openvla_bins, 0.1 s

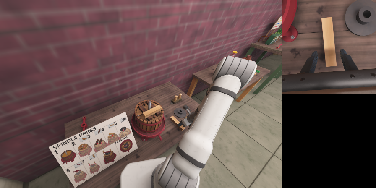R 327 233 868, -20 46 87, 84 -36 39, 55. Base. Camera 833, 0 -73 -69

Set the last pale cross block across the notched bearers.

128 128 128 128 128 128 127 128 128 128
